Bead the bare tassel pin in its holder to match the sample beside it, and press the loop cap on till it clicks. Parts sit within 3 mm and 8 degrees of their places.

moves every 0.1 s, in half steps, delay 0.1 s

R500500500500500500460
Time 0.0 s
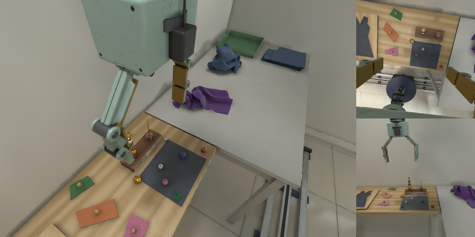C547 R492570308500600500551500586176e559408249

R491510500500500500460
R479526501500500500460
R471552503500500500460
R469576504500500500460
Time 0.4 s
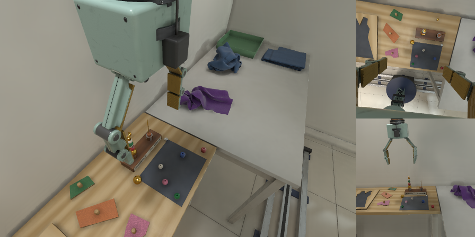C547 R489573308500600500551500586153e557410250

R469594504500500500460
R469606504502500501460
R470610502501500503460
R472610501503500504460
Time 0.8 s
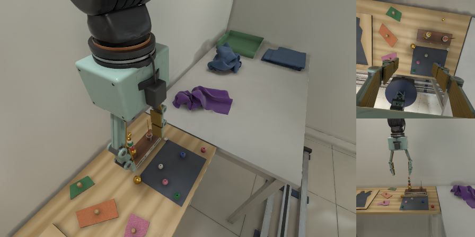C547 R483594309502600499551500586095e544420257

R471610503503500504463
R472610501
R471606503
R474594502
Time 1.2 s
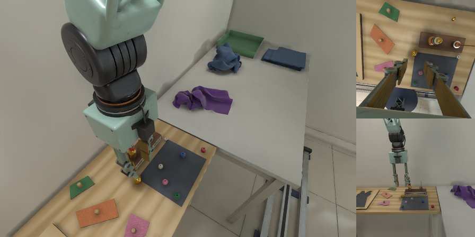C547 R477617309502600499551500586051e531435266

R477574501
R480552503
R486528502
hold
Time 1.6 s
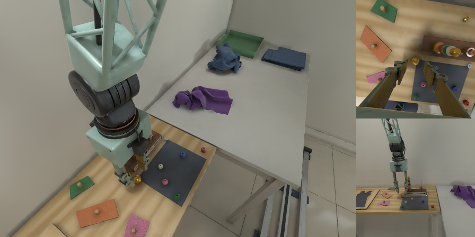C547 R472632310501600500551500586051e522447271

R498502499
hold
hold
R500508500
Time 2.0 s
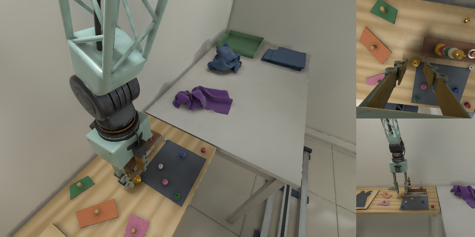C547 R472632310500600500551500586051e521448271

R501522498
R501534498
R501532498
R500524500
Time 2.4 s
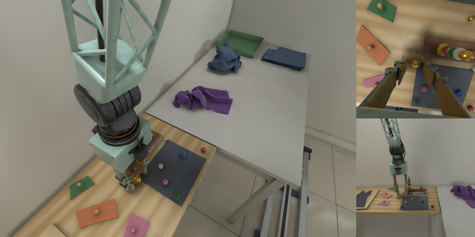C547 R472637309500600500551500586051e519450272

R500514500500500500460
R500508500500500500460
R500506500500500500460
R500504500500500500460
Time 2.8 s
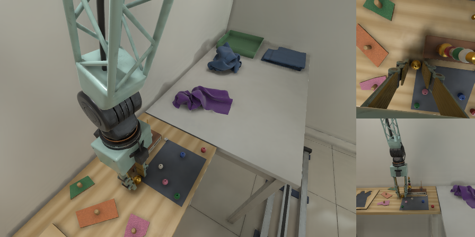C547 R472640309500600500551500586033e518453273

hold
R500502500
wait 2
R500482500
R499458502
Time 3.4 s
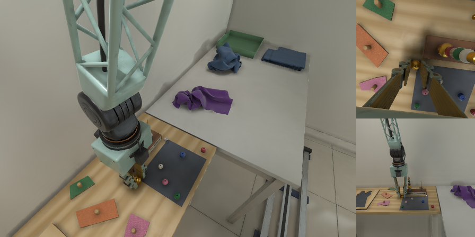C547 R472640309500600500551500586028e518453274

R502428505
R502412510
R502400517
R505396525
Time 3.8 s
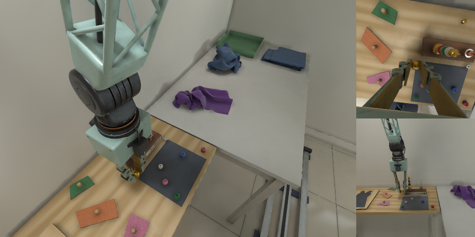C547 R472627310499600501551500586028e524444270

R507398538
R508404554
R510420571
R514438586
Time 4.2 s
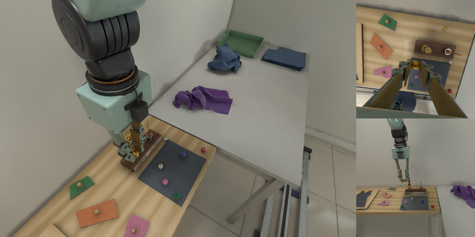C547 R473606318499600500551500586028e534433267

R515466600
R518492604
R516516594
R514528577
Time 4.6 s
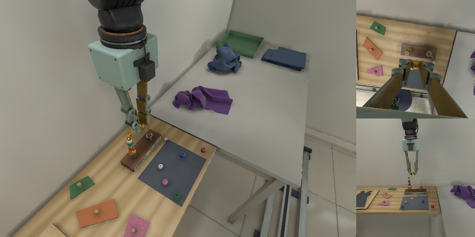C547 R476597337500600498551501586028e539435275

R510528555
R507524535
R502512517
hold
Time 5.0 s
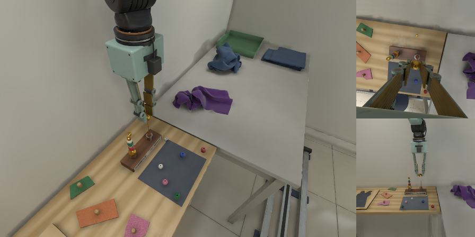C547 R478602349500600498551501586028e539442284

hold
hold
R502506501
R502512501
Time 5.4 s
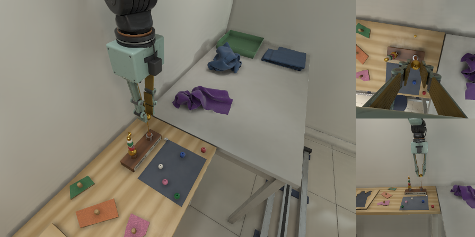C547 R478603350500600500551500586028e539442284

R501516503
R499516502
R500518500
R500524500
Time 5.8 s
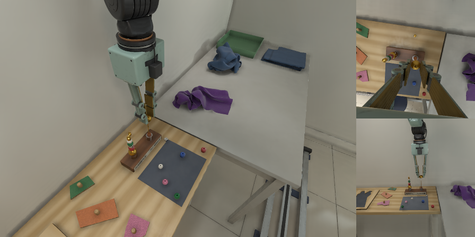C547 R479606350500600500551500586028e538443285

R500536500
R500546500
R502558501502500501500
R500560500
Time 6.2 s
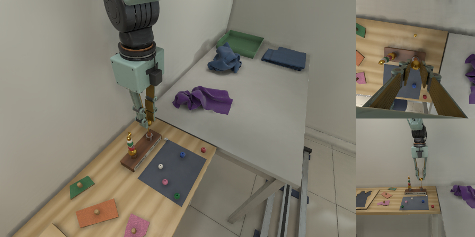C547 R479612350500600499551500586028e536447287

R501548498
R500540500
R500526500
R500518500
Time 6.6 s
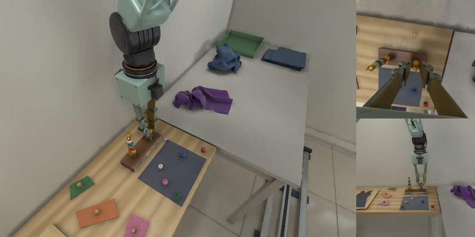C547 R479623350500600500551500586028e533453290

R500510500
R500506500500500500518
hold
hold
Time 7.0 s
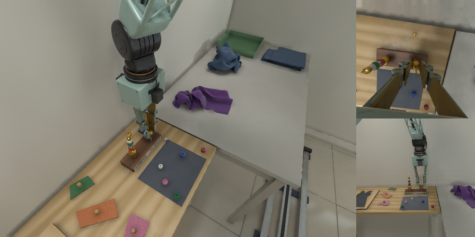C547 R479626350500600500551500586029e533455291

hold
hold
hold
R515496492
R534492482
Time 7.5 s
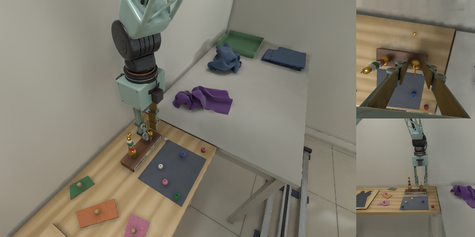C547 R479626350500600500551500586046e533455291

R558488476
R572490474500500500497
R584492476
R594496479
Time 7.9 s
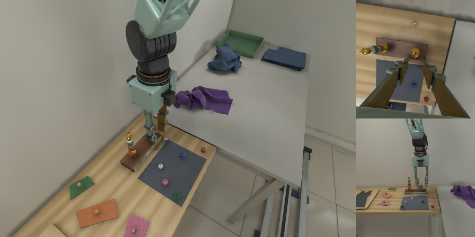C547 R489624346499600501551500586046e538448289

R598504485
R599510488
R597516492
R596520493
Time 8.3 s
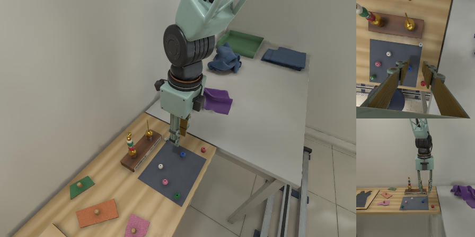C547 R510625343499600501551500586043e549441291

R584524494
R575524494
R556522496
R539516495
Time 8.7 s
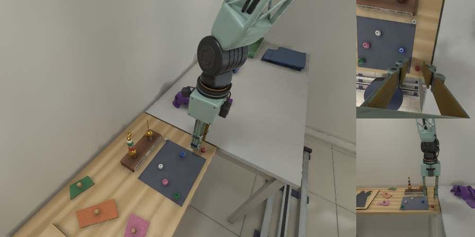C547 R528630342499600501551500586043e558440296

R518510496
hold
hold
hold
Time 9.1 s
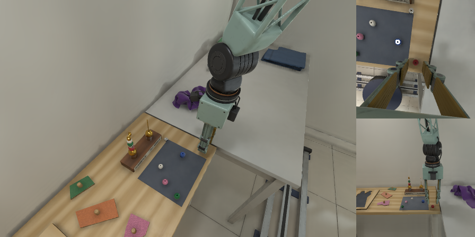C547 R533632341499600500551500586043e560440298

R499516502
R499530502
R499536502
R500530500
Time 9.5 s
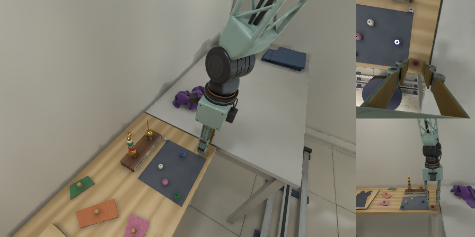C547 R533635341500600500551500586043e558443299

R500520500
R500514500500500500460
R500506500500500500460
R500506500500500500460
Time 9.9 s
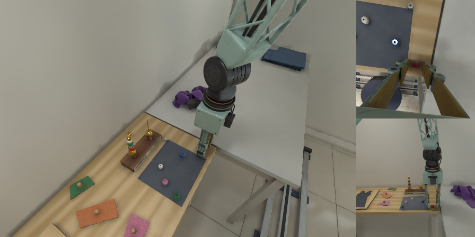C547 R533640341500600500551500586043e557447302

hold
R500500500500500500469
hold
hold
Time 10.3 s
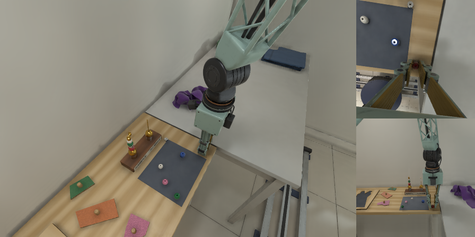C547 R533641341500600500551500586019e557447302

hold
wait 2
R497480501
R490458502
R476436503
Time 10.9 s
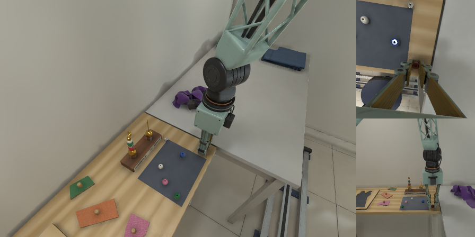C547 R533639341500600500551500586019e557446301

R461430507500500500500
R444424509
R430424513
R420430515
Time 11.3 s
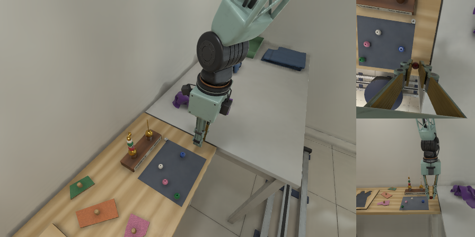C547 R525625342500600501551499586020e557437293

R415438517
R409444516
R403452517
R401460516
